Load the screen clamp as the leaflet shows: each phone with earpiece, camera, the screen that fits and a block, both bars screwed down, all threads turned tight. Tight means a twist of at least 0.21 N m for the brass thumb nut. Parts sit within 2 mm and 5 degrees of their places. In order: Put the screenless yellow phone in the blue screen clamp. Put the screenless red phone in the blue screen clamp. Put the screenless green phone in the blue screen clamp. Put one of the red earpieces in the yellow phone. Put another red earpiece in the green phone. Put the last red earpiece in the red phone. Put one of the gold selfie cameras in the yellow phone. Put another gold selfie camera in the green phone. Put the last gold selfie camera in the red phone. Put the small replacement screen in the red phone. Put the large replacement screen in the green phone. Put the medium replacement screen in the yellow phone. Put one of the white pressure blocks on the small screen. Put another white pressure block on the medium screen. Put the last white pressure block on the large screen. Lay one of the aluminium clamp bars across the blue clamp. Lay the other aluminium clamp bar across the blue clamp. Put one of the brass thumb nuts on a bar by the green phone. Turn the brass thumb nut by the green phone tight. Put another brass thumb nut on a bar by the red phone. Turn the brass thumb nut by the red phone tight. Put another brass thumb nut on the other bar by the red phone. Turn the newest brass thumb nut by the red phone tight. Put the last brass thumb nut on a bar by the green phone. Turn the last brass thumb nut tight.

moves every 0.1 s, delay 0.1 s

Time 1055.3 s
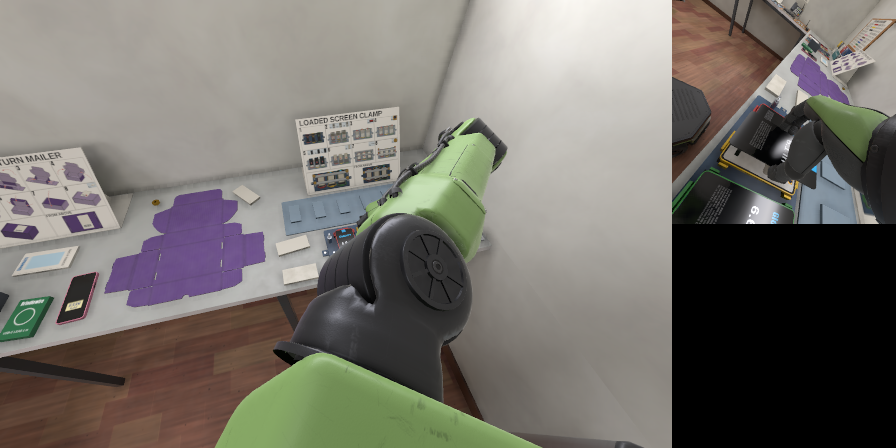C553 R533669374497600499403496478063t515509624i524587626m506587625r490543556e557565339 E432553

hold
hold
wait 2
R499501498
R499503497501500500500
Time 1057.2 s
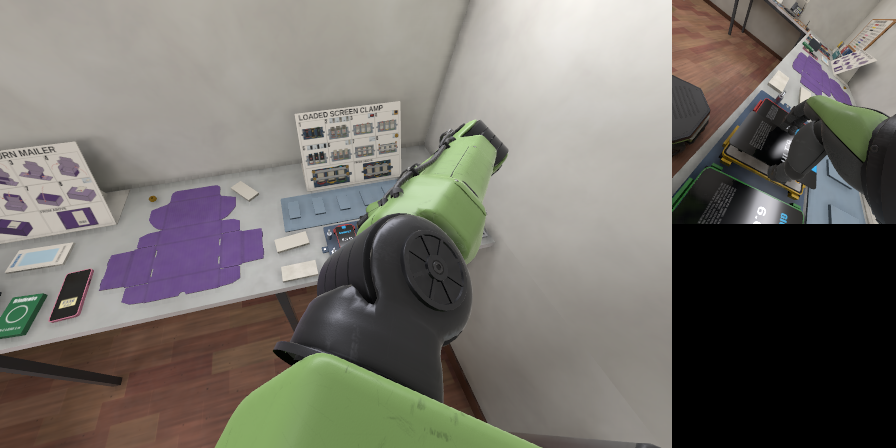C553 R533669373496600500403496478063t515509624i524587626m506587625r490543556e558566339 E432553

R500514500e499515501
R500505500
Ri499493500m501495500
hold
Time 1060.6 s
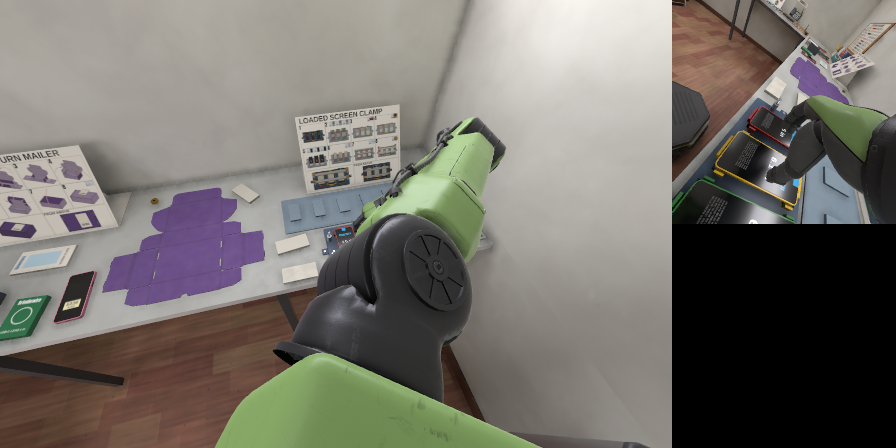C553 R528668372494600496403494477069t515506625i524589626m507590626r490540566e556565340 E432553

R451495476491499503500t500504500i500498500m500497499r500500499
R454497471491502502500t500502500r500500501
R459501467492505500500i500499500m500498500r500499500
R463505464493508498500t500499500r500500501
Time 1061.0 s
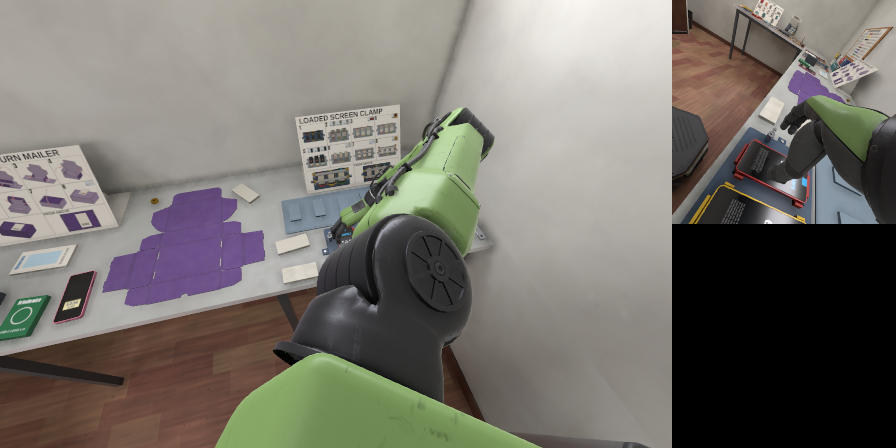C553 R509666362491598484403487477064t515508625i524587626m507587625r490540566e552563343 E432553

R470509465495511497500i500499500
R476511469498513496500i500499500
R481511475500515496500
R483510481502516496500
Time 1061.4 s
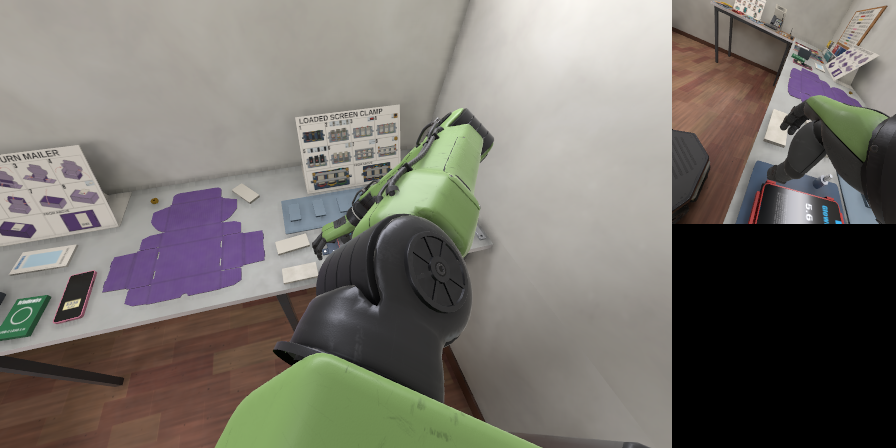C553 R496670348493597478401491492064t515507625i524586626m507587625r490540567e553563343 E432553

R485509486503516497500
R485507489504517497500
R485505493505517498500
R484502497505517498500
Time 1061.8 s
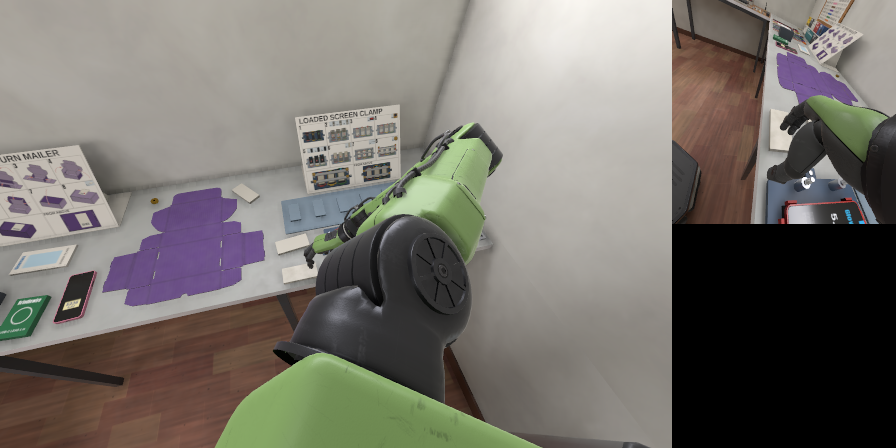C553 R489673342493598484401496515064t515507625i524586626m507587625r490540567e557568338 E432553

R484500500505518498500
R484499502505518498500
R485497504505518499500
R485495506505518499500
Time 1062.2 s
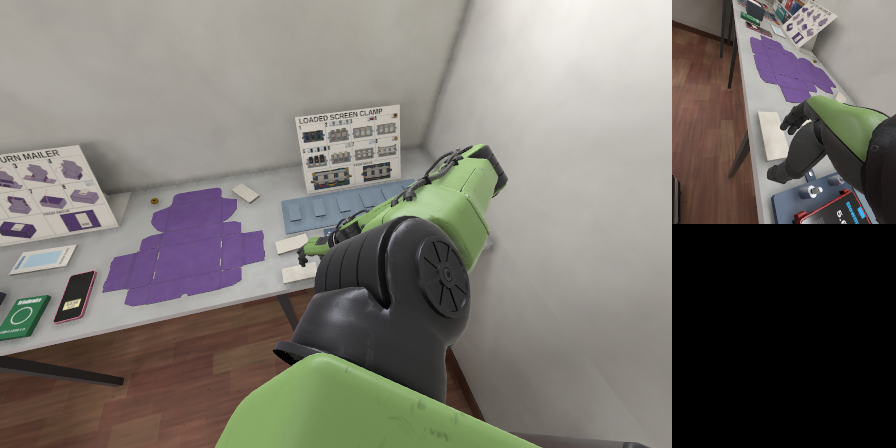C553 R483674341493599492408497540064t515507625i524586626m507587625r490540567e561575333 E432553

R485494507505519499500
R485493507504519499500
R486492507503519499500
R487491506503518499500
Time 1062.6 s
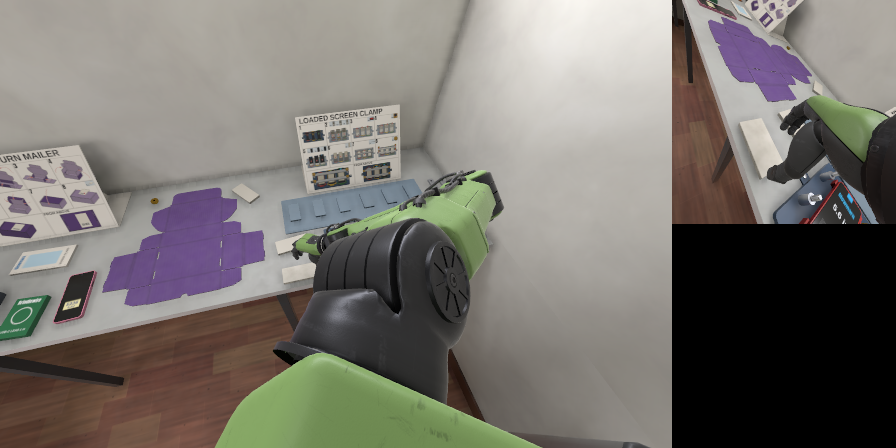C553 R477671344494600500422495562064t515507625i524586626m507587625r490540567e562584328 E432553

R488491505502519499500
R489491503501519499500
R491491501500519499500
R493490499499518499500
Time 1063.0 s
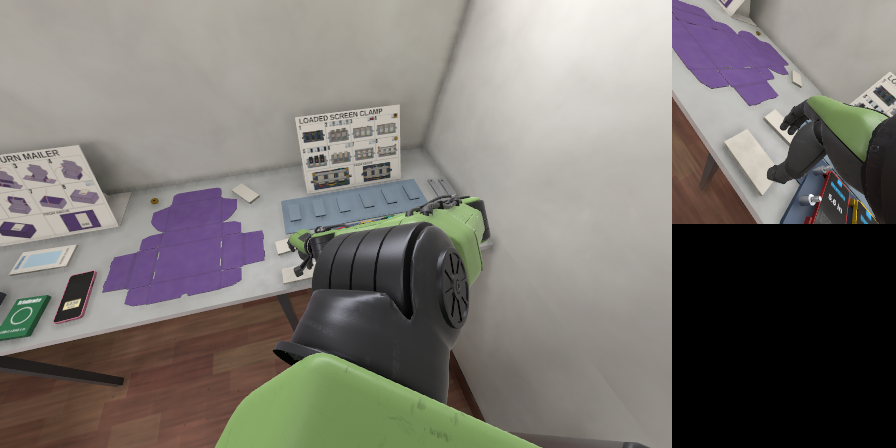C553 R472668347495600504441494581064t515507625i524586626m507587625r490540567e559595322 E432553

R494490497498518499500
R495490495498518498500
R496491494497515498500
R497493494498512499500
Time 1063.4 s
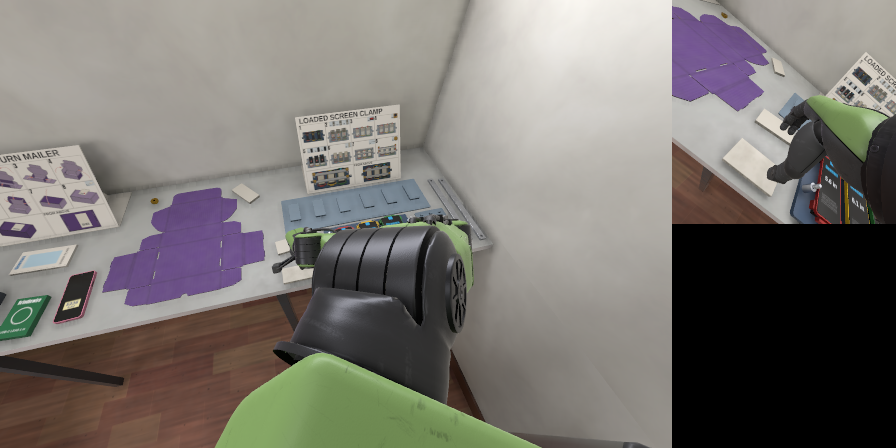C553 R470664345498600503464497593064t515507625i524586626m507587625r490540567e554605316 E432553

R499495495498508499500
R500497497499505499500
hold
hold
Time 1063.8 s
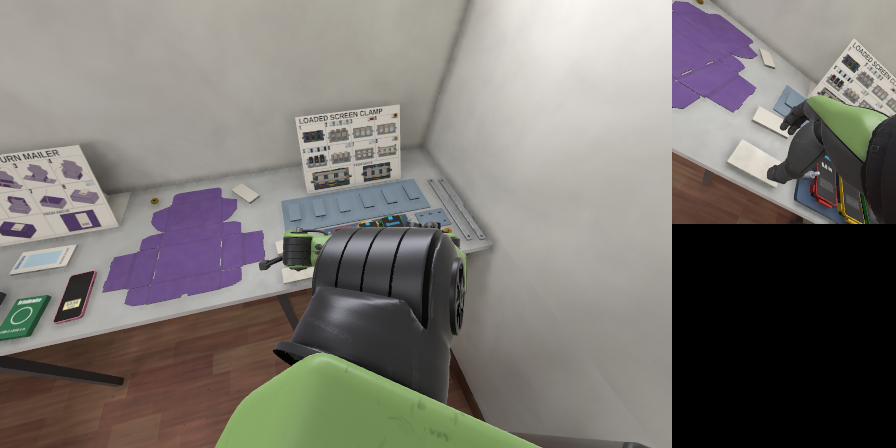C553 R469662343500600500477500597064t515507625i524586626m507587625r490540567e550609314 E432553

hold
hold
hold
R500501500
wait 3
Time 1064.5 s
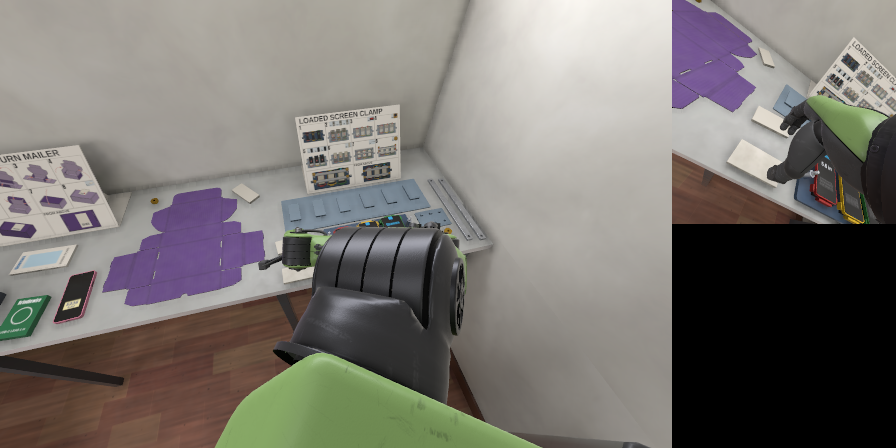C553 R469662343500600500477500597064t515507625i524586626m507587625r490540567e550609314 E432553

R500502500
R500507500e500508500
R500515500e500516501
R500523500e500523499
R500528500e499525497
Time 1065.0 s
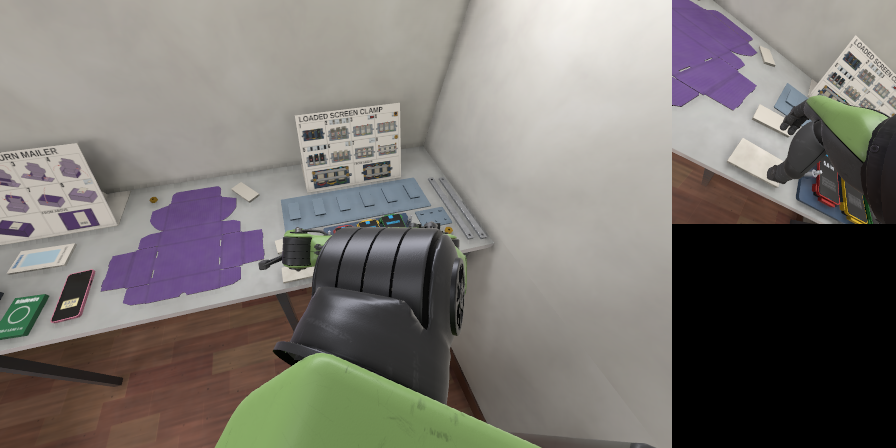C553 R469662343500600500477500597064t515507625i524586626m507587625r490540567e550609314 E432553

R499529499e499526497
R499526499e499525498
R500524499e500524499
R500524499e500523500
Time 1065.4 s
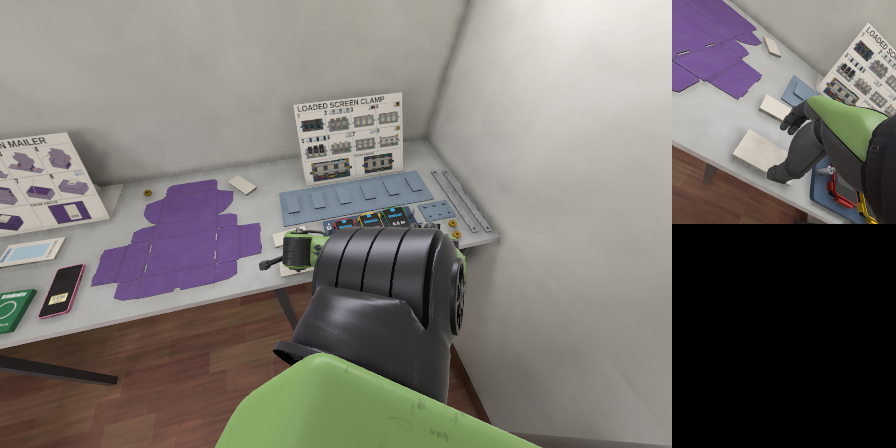C553 R469663343500600499477501597064t515507625i524586626m507587625r490540567e550610313 E432553

R500523499e500523500
R500519500e500522502
R500511500e500515502
hold
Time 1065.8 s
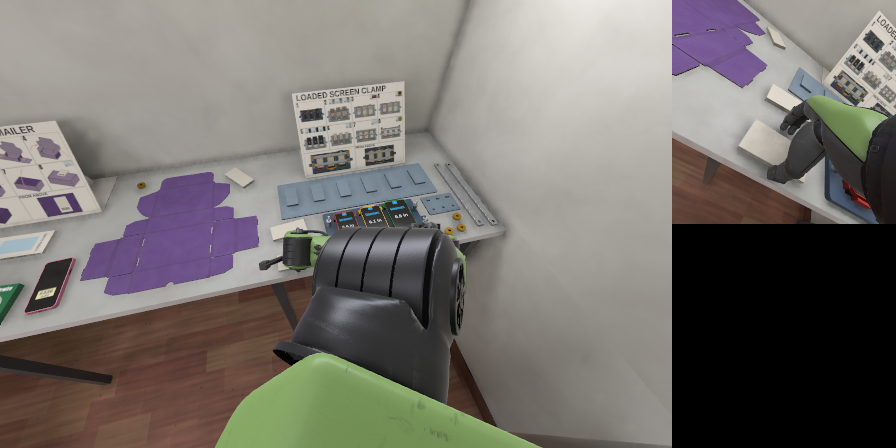C553 R469662343500600500477500597064t515507625i524586626m507587625r490540567e550610314 E432553

hold
hold
hold
hold
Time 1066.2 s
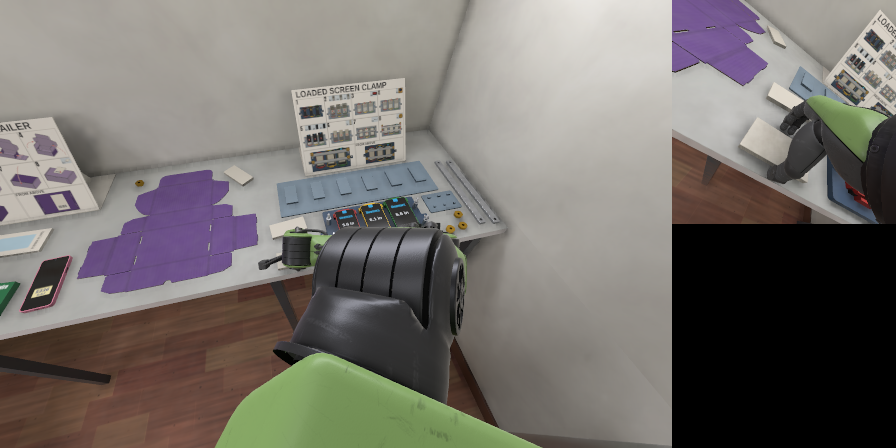C553 R469662343500600500477500597064t515507625i524586626m507587625r490540567e550609314 E432553

Rt500507500i500492500m500492500
Rt500501500i500499500m500499500r500500499
Rt500506500i500498500m500497500r500500498
Rt500503500i500495500m500495500r500500499
Ri500495500m500495500
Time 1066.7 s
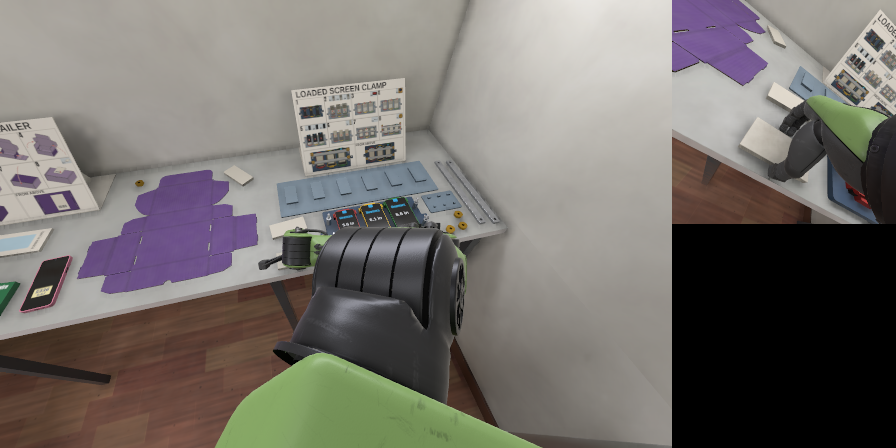C553 R469662343500600500477500597058t515511625i524583626m507583625r490540566e550609314 E432553

Rt500503500i500495500m500495500r500500501
Ri500500499m500499500
Rt500508499i500498499m500498499r500500498
Rt501512498i500496499m500496499r500500497
Rr500500497
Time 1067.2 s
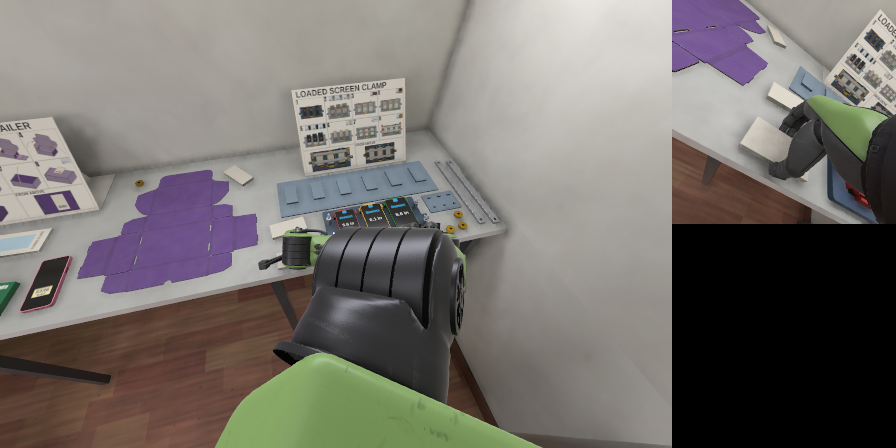C553 R469662343500600500477500597051t515514625i524579625m507579625r490540565e550609314 E432553

Rt501511499i499493500m500493499r500500497
Rr500500497
Rr500500497
Rt501512499r500500497
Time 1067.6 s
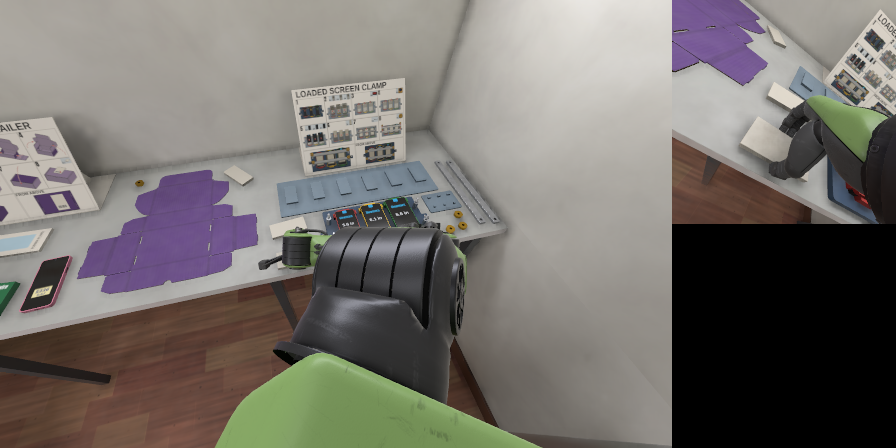C553 R469662343500600500477500597050t515514624i524578625m507578625r490540561e550609314 E432553

hold
R500498499r500501498
R500494499e500494500
R500487500e500487499
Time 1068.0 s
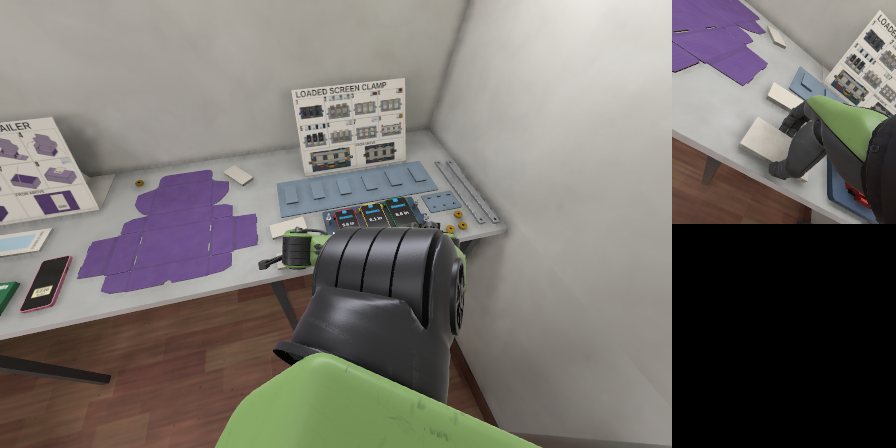C553 R469661343500600500477500597050t515514624i523578626m507578625r490541558e550609314 E432553

R500480500r500501499e499480500
R500474500e500477501
R500470500e500475502
R500472500t500512498r500501499e500475502
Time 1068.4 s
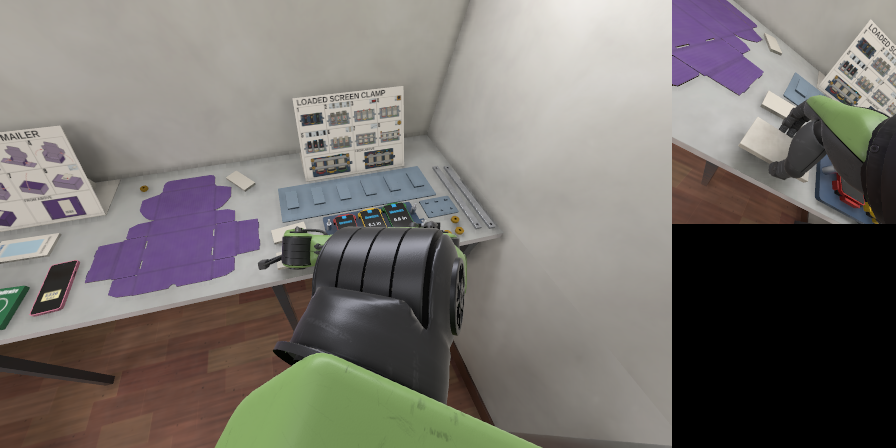C553 R469661343500600501477499597050t515514624i523578626m507578625r490542557e550610314 E432553

R500476500e500477500
R500477500e500477500
R500475500e500477500
R500475500e500477501
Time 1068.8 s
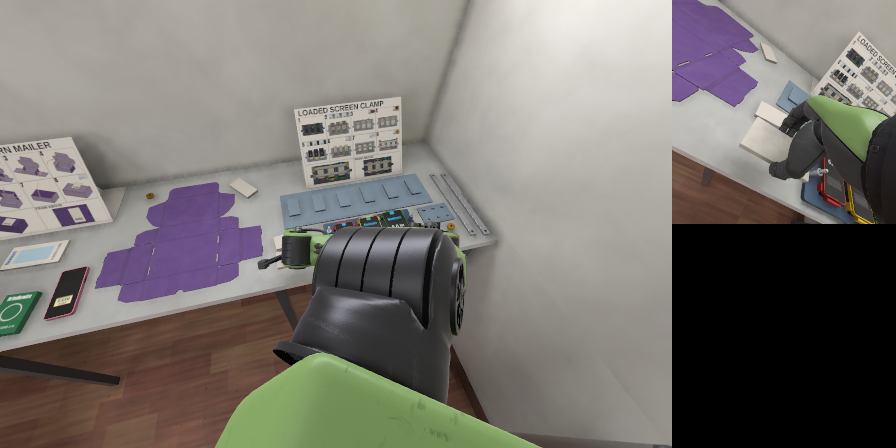C553 R469660343500600501477499597050t515514624i523578626m507578625r490543556e550610314 E432553

R500475500e500477501
R500476500e500477500
R500476500e500477500
R500479500e500478499
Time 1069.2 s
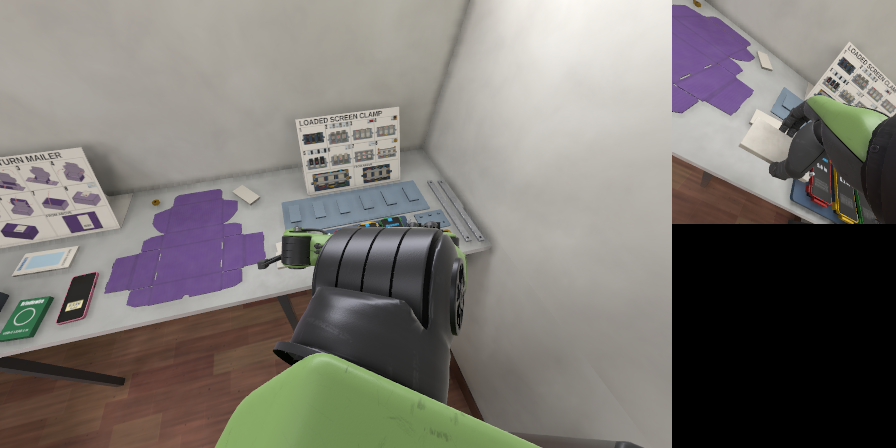C553 R469660343500600501477499597050t515514624i523578626m507578625r490543556e550610314 E432553

R500485500e500481498
R500492500e500490498
hold
hold
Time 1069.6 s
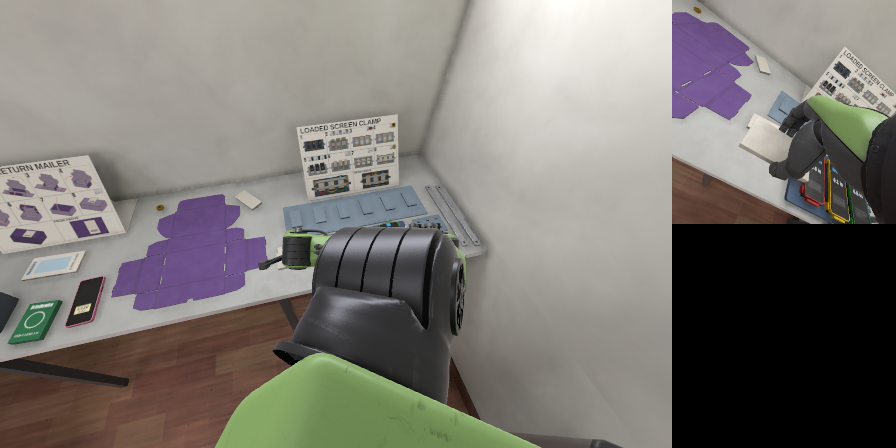C553 R469662343500600500477500597050t515514624i523578626m507578625r490543556e550609314 E432553

hold
hold
R502503503501496500500
R503507507502491500500
R506511511503485500500
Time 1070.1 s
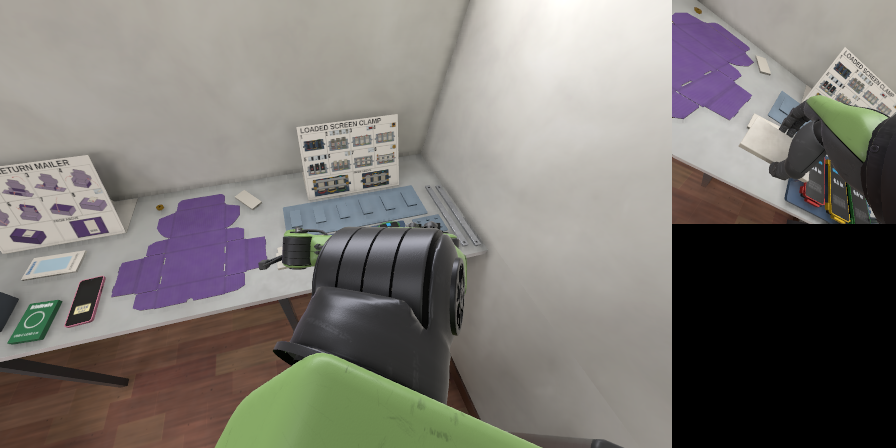C553 R470662344500600501475499597050t515514624i523578626m507578625r490543556e551609314 E432553

R507512512504482500500
R508512512504481500500
R508511512503481500500
R508510511503481500500
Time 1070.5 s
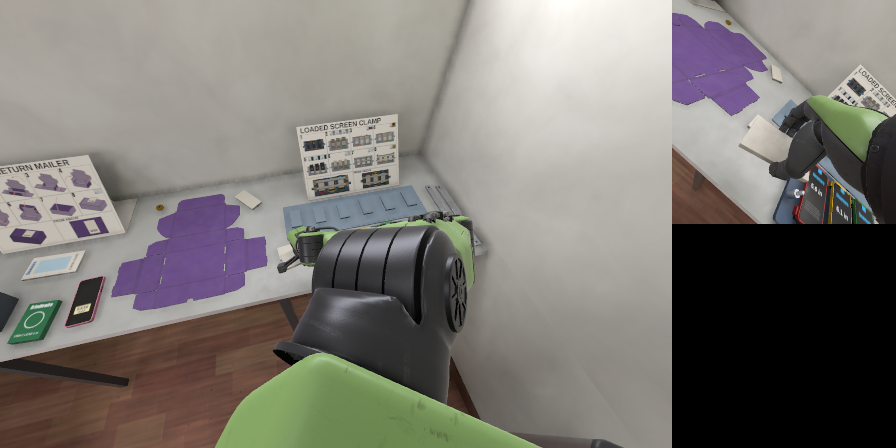C553 R472667349500600506453495588050t515514624i523578626m507578625r490543556e556600319 E432553

R509509510502480500500
R509507510502480500500
R510506511501481500500
R510505510501481500500
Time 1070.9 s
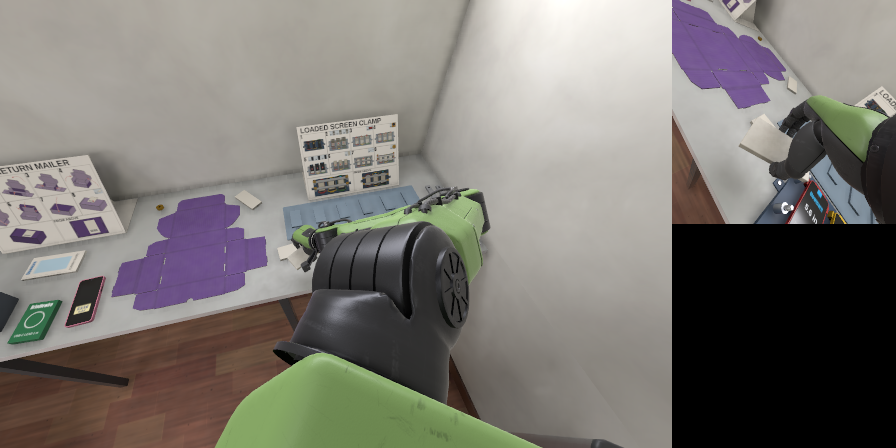C553 R476671353498600509430492571050t515514624i523578626m507578625r490543556e559590326 E432553

R510504510501481499500
R510503510501480499500
R512502510500480499500
R514501509499481499500
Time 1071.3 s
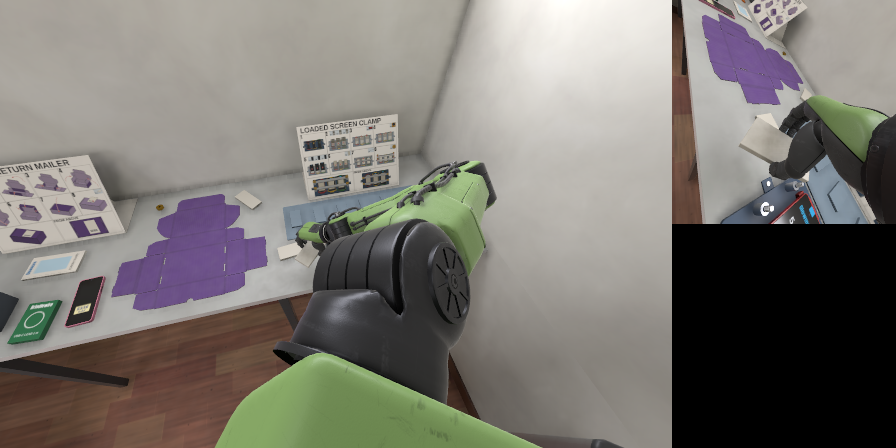C553 R480673358497600509413493549050t515514624i523578626m507578625r490543556e559580333 E432553

R515500509499481499500
R517499509499481499500
R520498509498481499500
R524498508498481498500
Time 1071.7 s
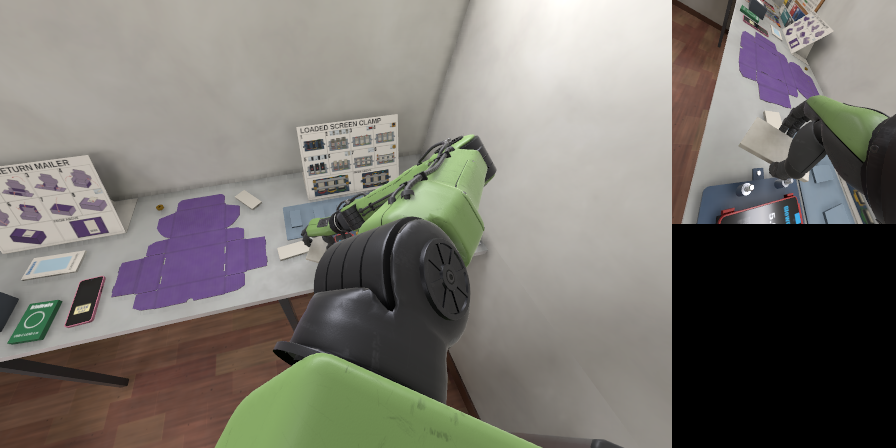C553 R486674362496600507403494524050t515514624i523578626m507578625r490543556e556571338 E432553

R527498509498481498500
R532497510497481498500
R535495510497482498500
R532495508498485498500
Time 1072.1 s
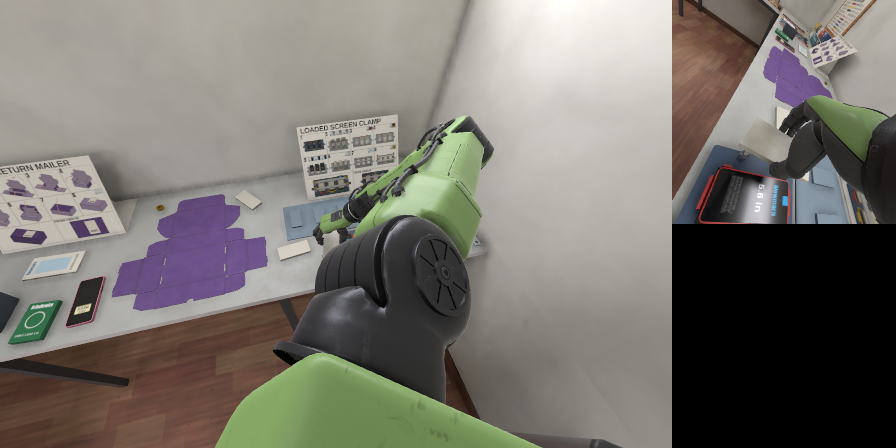C553 R497673365497600503400497497050t515514624i523578626m507578625r490543556e553565342 E432553

R526495505499489499500
R518496503499493499500
R511496502499496499500
R505498501
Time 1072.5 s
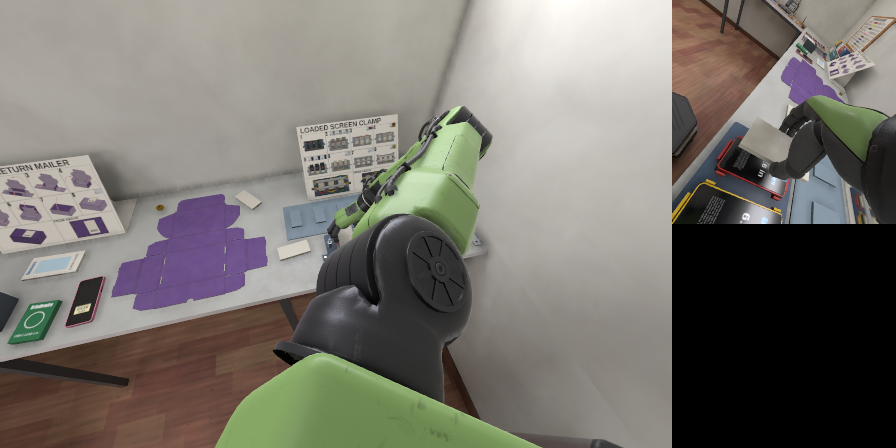C553 R508671368498600500402498480050t515514624i523578626m507578625r490543556e551562343 E432553

hold
hold
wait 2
Rt502512499i500494499m499494498
hold
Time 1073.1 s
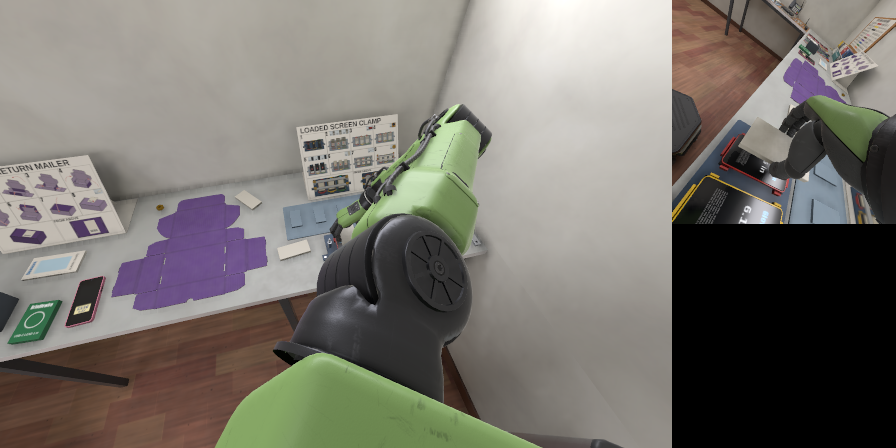C553 R510671368499600499402499478050t515514624i523578626m507578625r490543556e551562344 E432553

hold
hold
R499501499500499500500
R499508499e500508500
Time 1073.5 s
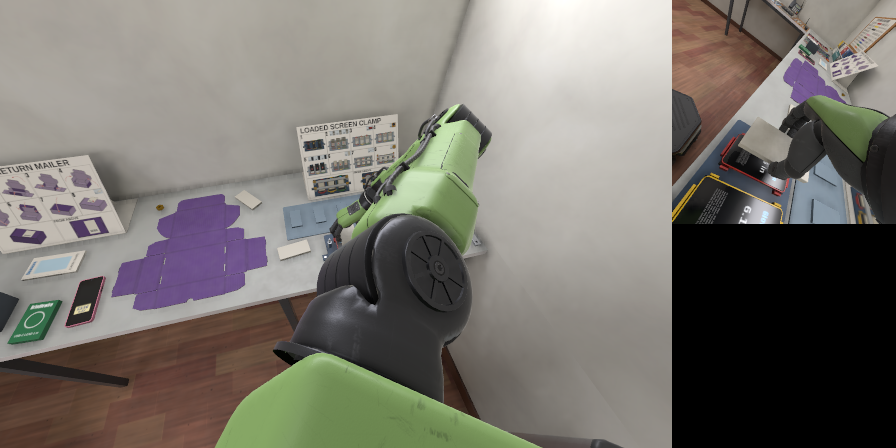C553 R510671368499600499402499478050t516513624i524578625m506578625r490543556e551562344 E432553

R500517500t500513499e500517500
R500525500e502524499
R500529501e503526498
R499529500e503526498
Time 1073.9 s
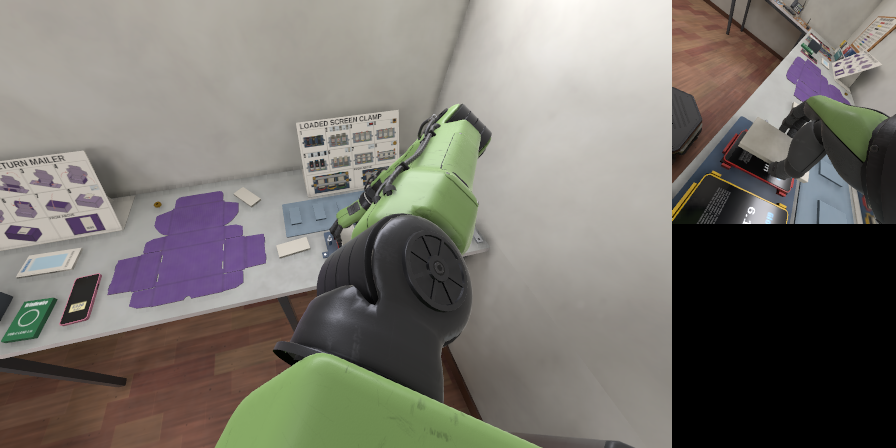C553 R510671368499600500403499477050t516514624i524578625m506578625r490543556e551562344 E432553

R499527501e502525499
R499523501e499523500
R500515502e498517502
R500506501
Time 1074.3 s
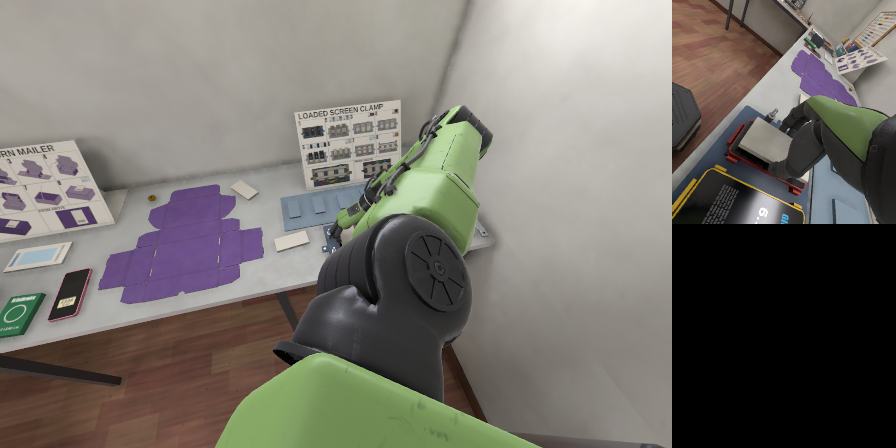C553 R510671368499600500402499478050t516514624i524578625m506578625r490543556e551562344 E432553

R500500500500500500500
Rt499512499
hold
hold
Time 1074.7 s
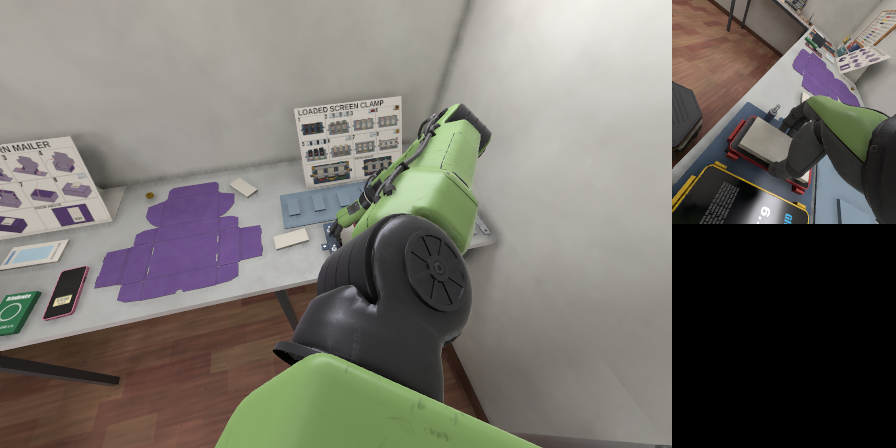C553 R510670368499600499403499477050t515514625i524578625m506578625r490543556e551562344 E432553

hold
hold
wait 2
R500500500500501500500
Rt501513498
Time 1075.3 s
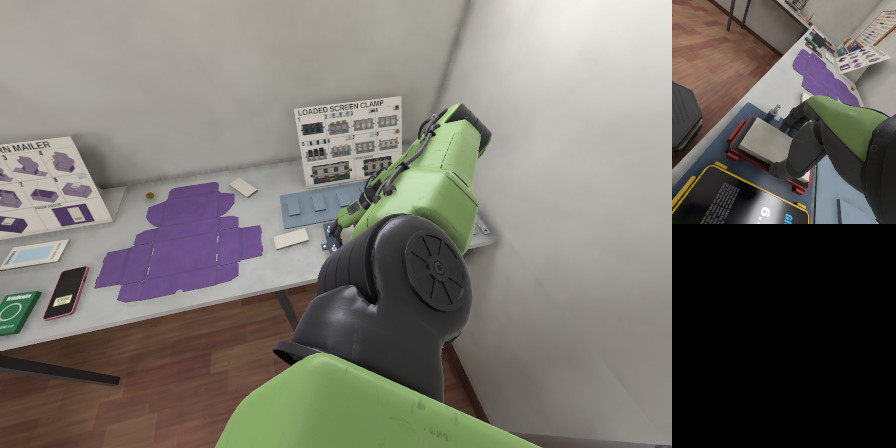C553 R510670368499600500403499478050t514513625i524578625m506578625r490543556e551562344 E432553

hold
hold
hold
hold
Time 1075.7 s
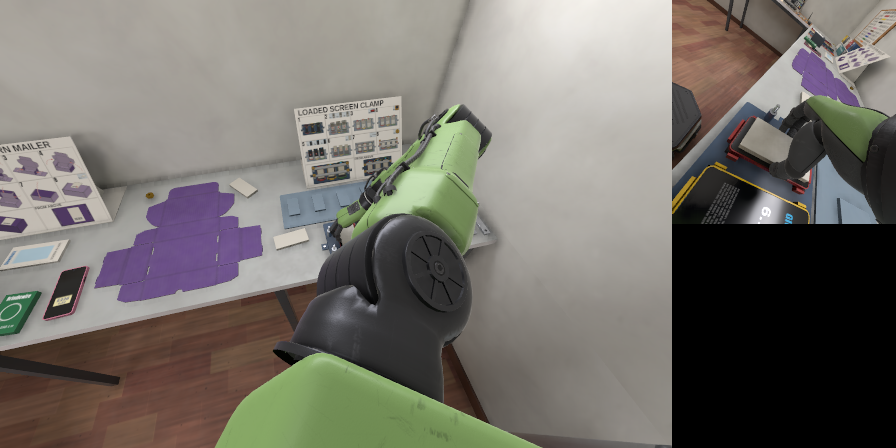C553 R510671368499600499402499478049t514514624i524578625m506578625r490543556e551562344 E432553

Rt501506500i500497500m500497500
Rt500500501i500499500m500499500
Rt500499500i500501500m500501500
Rt500498500i500503500m500503500
Rt500497499i500504500m500504500
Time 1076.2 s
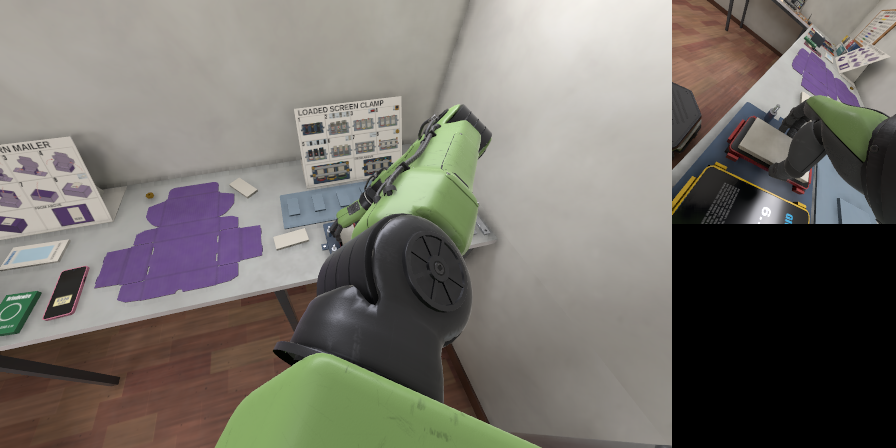C553 R510671368499600499402499478053t514511625i524579625m506579625r490543556e551562344 E432553

Rt500495500i500506500m500505500r500499502
Rt500497500m500504500r500498506
Rt501499500r500497507
Rr500499506
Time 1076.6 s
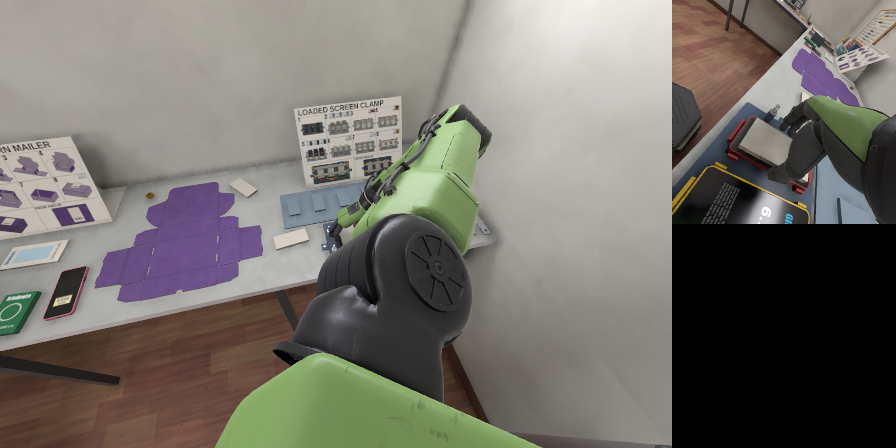C553 R510671368499600499402499478063t514507624i524585625m506585625r490541560e551562344 E432553

Rm500501500r500500504
Rr500500503
hold
hold
hold
